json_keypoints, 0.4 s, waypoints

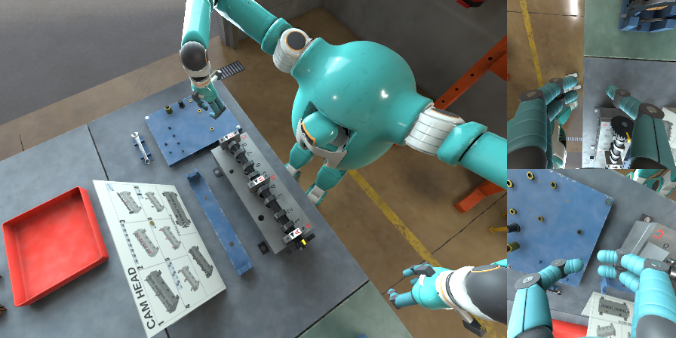R 323 -354 158, -1 -1 -100, -15 99 -1, 18, tips 0 -19 130, 12 16 130, -12 16 131. L 384 391 228, -1 1 -100, 97 -26 -1, 42, tips 0 31 145, 12 -29 146, -12 -29 147. Base. Camera 597 123 822, -29 -29 -91, -68 73 -1
{"right": {"points": [324.7, -353.2, 278.0, 326.2, -373.2, 158.1, 320.6, -335.6, 157.8], "thumb": [0.0, -19.3, 129.6], "index": [11.5, 15.6, 130.5], "middle": [-11.5, 15.9, 130.7]}, "left": {"points": [385.3, 389.3, 347.5, 414.4, 382.7, 227.2, 354.2, 398.8, 227.9], "thumb": [0.0, 30.6, 145.2], "index": [11.5, -29.0, 146.4], "middle": [-11.5, -28.6, 146.6]}, "base": [0.0, 0.0, 0.000]}

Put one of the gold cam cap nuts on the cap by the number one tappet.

{"right": {"points": [320.3, -379.2, 235.5, 312.9, -396.3, 115.6, 323.9, -363.0, 115.3], "thumb": [0.0, -16.5, 129.1], "index": [11.5, 15.5, 130.3], "middle": [-11.5, 15.8, 130.5]}, "left": {"points": [385.4, 389.3, 347.5, 414.6, 382.7, 227.1, 354.2, 398.8, 227.9], "thumb": [0.0, 29.9, 145.7], "index": [11.5, -29.1, 146.4], "middle": [-11.5, -28.5, 146.5]}}
